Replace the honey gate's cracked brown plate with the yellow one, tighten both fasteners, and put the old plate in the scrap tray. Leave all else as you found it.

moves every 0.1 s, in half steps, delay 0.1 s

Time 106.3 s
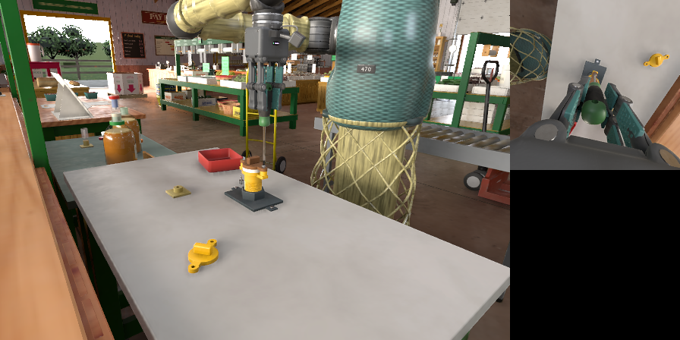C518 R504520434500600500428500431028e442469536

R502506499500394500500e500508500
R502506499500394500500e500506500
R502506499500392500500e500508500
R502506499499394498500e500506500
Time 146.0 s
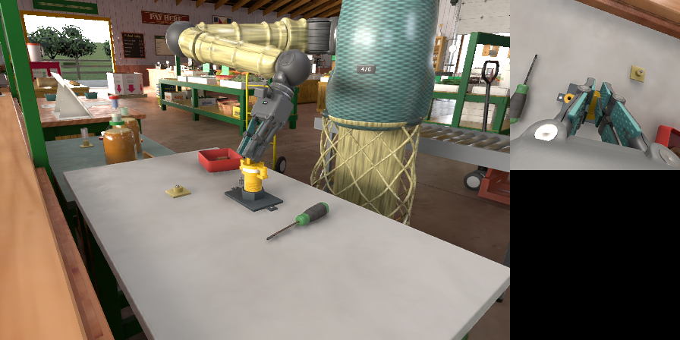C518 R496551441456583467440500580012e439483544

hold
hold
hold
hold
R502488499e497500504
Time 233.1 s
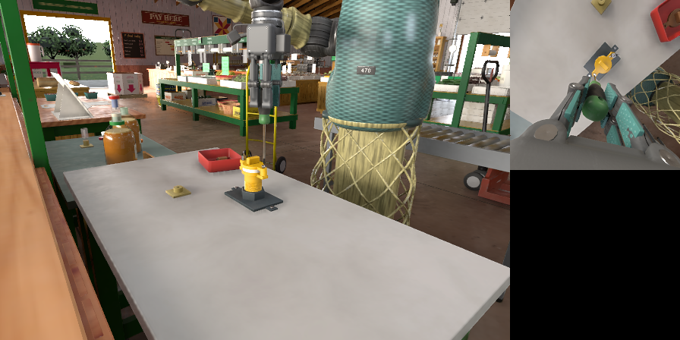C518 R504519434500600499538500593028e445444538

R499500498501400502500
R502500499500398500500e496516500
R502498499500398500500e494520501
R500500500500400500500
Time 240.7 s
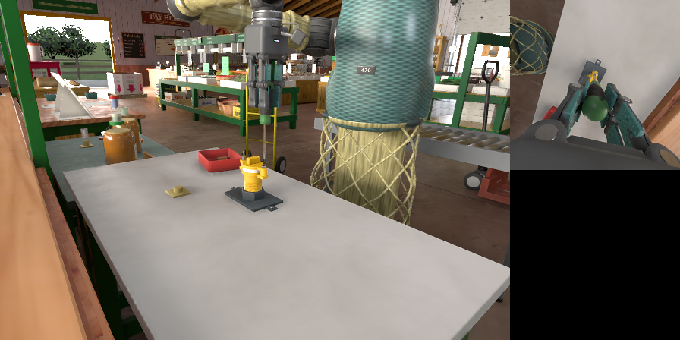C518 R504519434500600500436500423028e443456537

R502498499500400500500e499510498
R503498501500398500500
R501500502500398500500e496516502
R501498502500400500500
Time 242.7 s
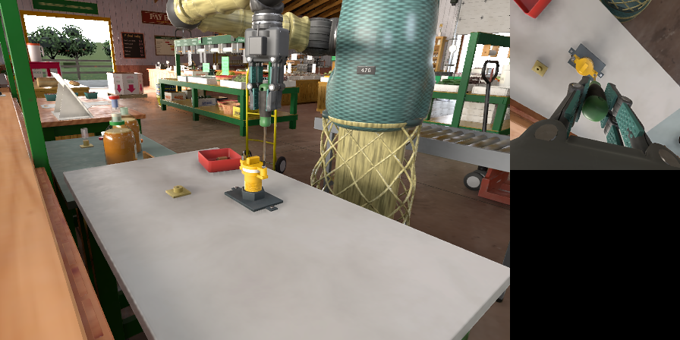C518 R504521434500600500581500442028e442462537

R502508499500606500500e503494496
R499508498502606499500e503494496
R499508498502606499500e502492499
R500508500502606499500e502492499
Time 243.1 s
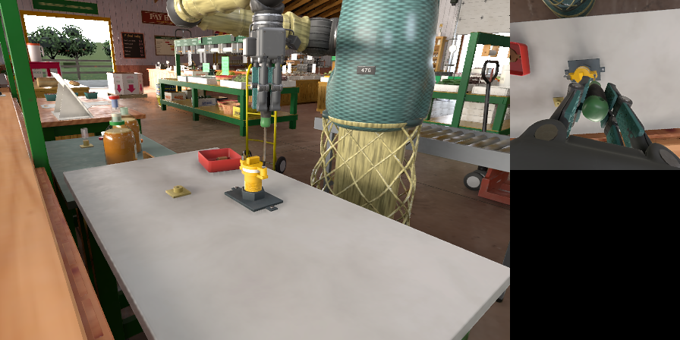C518 R504521434500600500518500402028e442460537

R500508500500606500500e502492499
R500508500500608500500e502492499
R499508498502606499500e503494496
R499508498502606499500e503494496
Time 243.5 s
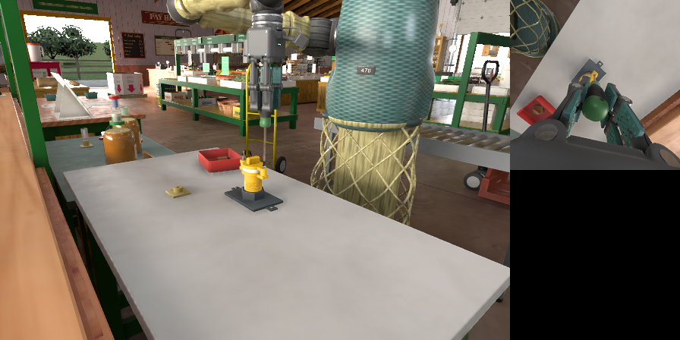C518 R504521434500600499443499418028e443458538

R500508500500606500500e502494499
R500508500500606500500e502494499
R500508500502606499500e502492499
R500508500502606499500e502492499
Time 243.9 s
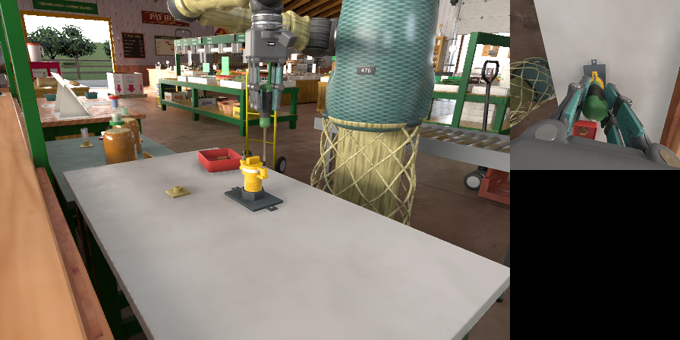C518 R504521434500600500402500481028e443456538

R500508500500608500500e501492502
R501508502500608500500e501492502
R500508500500606500500e501490502
R500508500502606499500e502490499
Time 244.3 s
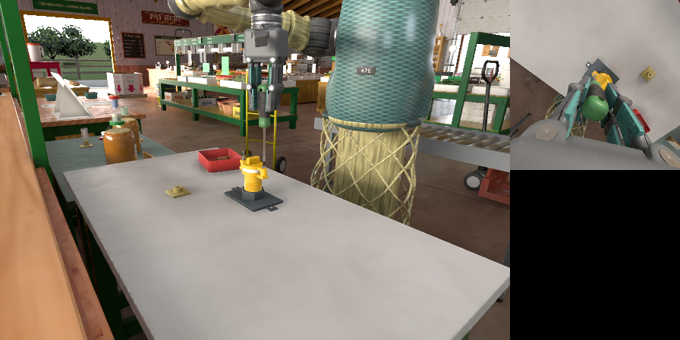C518 R504521434500600499417500556028e443454538

R500508500502606499500e502490499
R501508502500606500500e501492502
R501508502500606500500e503488501
R501508502500606500500e503488501
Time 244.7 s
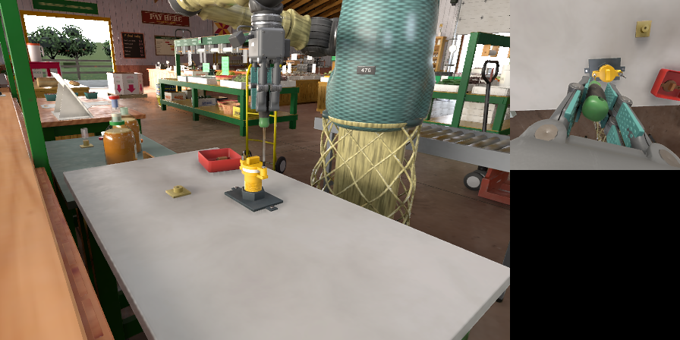C518 R504521434500600499480501598028e444451538

R502508499502606499500e504488498
R502508499502604499500e504488498
R503508501500572500500e502492499
R501508502500530500500
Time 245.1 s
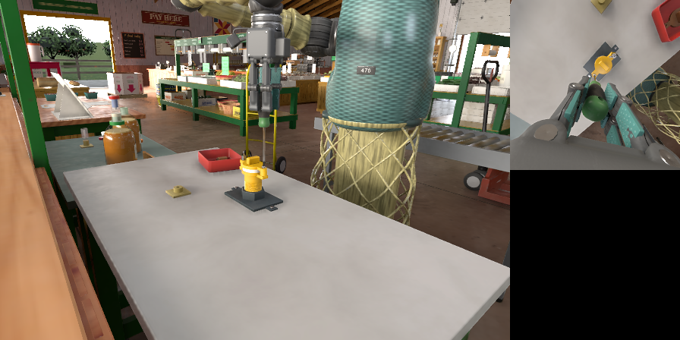C518 R504521434500600500551500586028e444448538

R500508500500508500500
hold
hold
R500498500
R500490500500494500500
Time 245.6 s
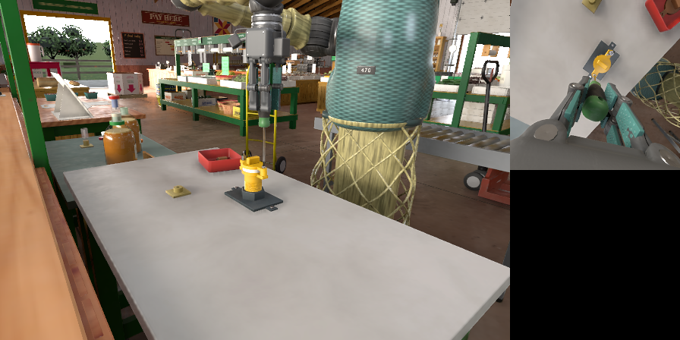C518 R504521434500600500557500582028e444448538

R500488500500458500500e500502500
R502492499501420502500e499508498
R502498499501404502500e498514496
R501500497500400500500
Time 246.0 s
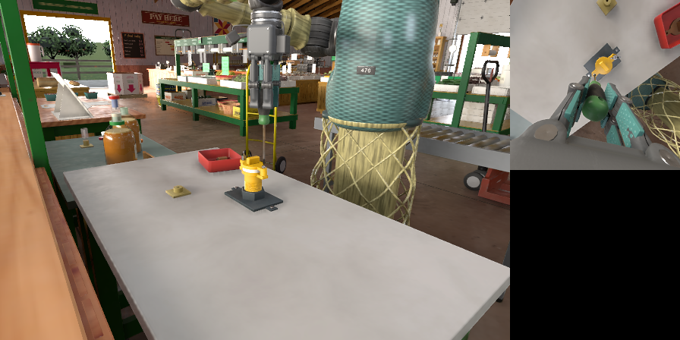C518 R504519434500600500529500596028e444448538

R499500498500400500500e497514499
R500498500500398500500e498518496
R502500499500398500500
R502500499498398501500e496512502
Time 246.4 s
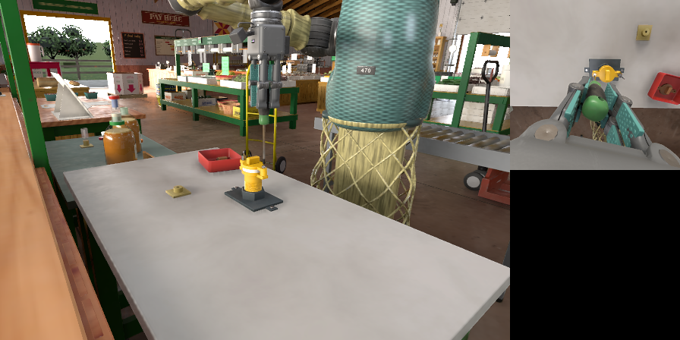C518 R504519434500600500456500590028e444451538

R502498499498398501500e497516499
R502500499501400502500e497514499
R502500499501398502500
R504500498500398500500e499510498
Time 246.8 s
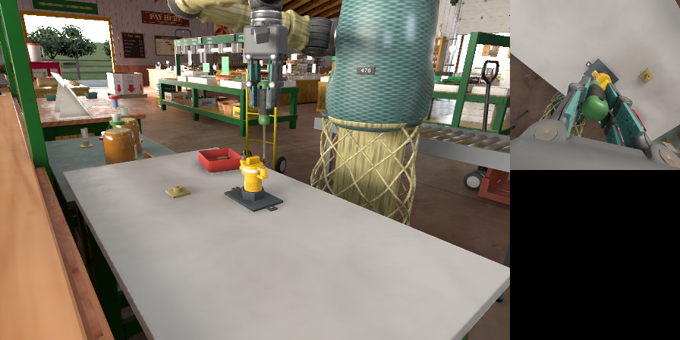C518 R504519434500600500406500535028e443454538

R504498500500400500500e497516499
R501500502498400501500
R500500500498398501500e498508501
R502498499500398500500e500514496
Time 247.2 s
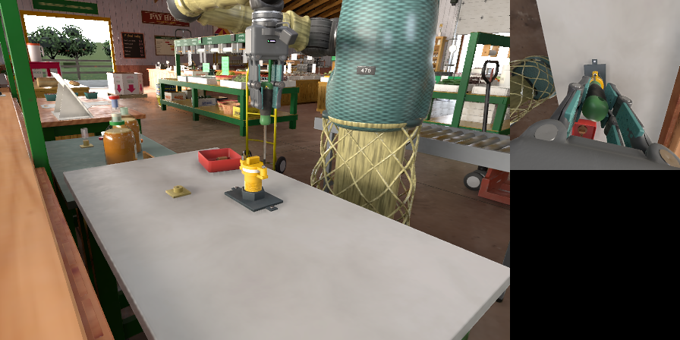C518 R504520434500600500408500461028e443456538

R503498501501398502500e500514496
R503500501501398502500
R503500501500398500500e498510501
R503498501500398500500
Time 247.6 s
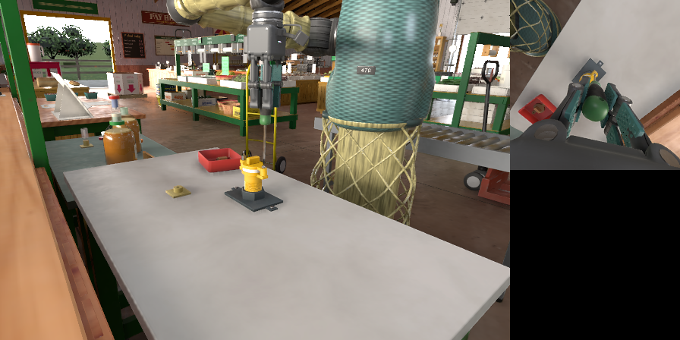C518 R504520434500600500460500408028e443458537

R501500502498400501500e498510501
R501498502498400501500e496512505
R501500502500398500500e499514498
R501500502500400500500
